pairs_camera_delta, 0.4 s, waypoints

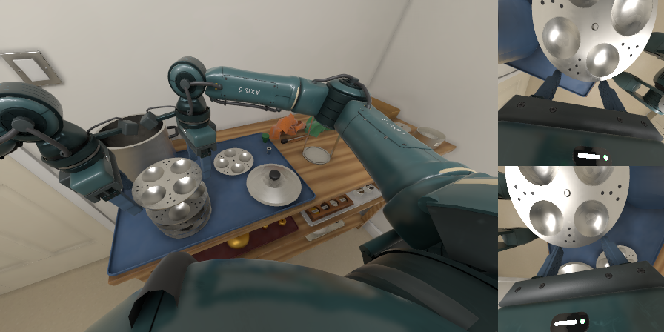R -130 -3 437, -10 76 64, -60 -57 57, 71. L -262 67 369, 11 65 75, 60 56 -57, 70. Base. Camera 475, 0 -71 -70

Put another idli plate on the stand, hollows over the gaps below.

R: position x=-5 y=+13 z=+4 rotation rx=-0.9 ry=-0.1 rz=+1.3 grip=-1 | L: position x=+4 y=+6 z=+11 rotation rx=+1.0 ry=+1.1 rz=-0.3 grip=-1 | base forward=+0 left=+0 turn_left=+0.0
